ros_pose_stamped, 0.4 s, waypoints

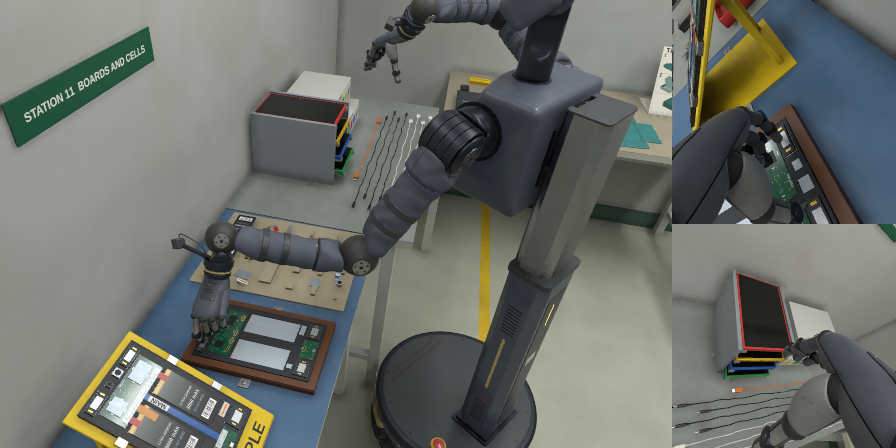R 504 -38 428, 0 0 -100, 100 0 0, 96, tips 15 -12 123, 21 106 124, 4 106 125, -13 107 122, -28 104 102. L 323 674 43, 8 -13 -99, 54 -83 15, 43, tips 15 -7 120, 15 -87 120, 6 -44 74, -10 -41 65, -22 -40 59. Base. Camera -428 1019 957, 57 -55 -61, -67 -74 5
right_pose: {position: {x: 0.5045, y: -0.0378, z: 0.4282}, orientation: {x: -0.707, y: -0.707, z: 0.000, w: 0.000}}
right_gripper: {position: 0.0960}
right_thumb: {thumb_x: 0.0149, thumb_y: -0.0120, thumb_z: 0.1231}
right_index: {index_x: 0.0211, index_y: 0.1056, index_z: 0.1242}
right_middle: {middle_x: 0.0039, middle_y: 0.1063, middle_z: 0.1253}
right_ring: {ring_x: -0.0126, ring_y: 0.1067, ring_z: 0.1216}
right_little: {little_x: -0.0282, little_y: 0.1044, little_z: 0.1022}
left_pose: {position: {x: 0.3229, y: 0.6744, z: 0.0431}, orientation: {x: 0.955, y: 0.287, z: 0.022, w: 0.073}}
left_gripper: {position: 0.0434}
left_thumb: {thumb_x: 0.0153, thumb_y: -0.0068, thumb_z: 0.1196}
left_index: {index_x: 0.0150, index_y: -0.0868, index_z: 0.1198}
left_middle: {middle_x: 0.0062, middle_y: -0.0436, middle_z: 0.0739}
left_ring: {ring_x: -0.0099, ring_y: -0.0406, ring_z: 0.0650}
left_little: {little_x: -0.0215, little_y: -0.0396, little_z: 0.0587}
base: {forward: 0.0000, left: 0.0000, turn_left: 0.000}

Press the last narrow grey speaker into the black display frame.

right_pose: {position: {x: 0.5044, y: -0.0377, z: 0.4283}, orientation: {x: -0.707, y: -0.707, z: 0.000, w: 0.000}}
left_pose: {position: {x: 0.3221, y: 0.6742, z: 0.0193}, orientation: {x: 0.955, y: 0.287, z: 0.022, w: 0.073}}
left_gripper: {position: 0.0440}
left_thumb: {thumb_x: 0.0145, thumb_y: -0.0061, thumb_z: 0.1193}
left_index: {index_x: 0.0148, index_y: -0.0862, index_z: 0.1197}
left_middle: {middle_x: 0.0062, middle_y: -0.0436, middle_z: 0.0737}
left_ring: {ring_x: -0.0099, ring_y: -0.0405, ring_z: 0.0650}
left_little: {little_x: -0.0213, little_y: -0.0387, little_z: 0.0599}
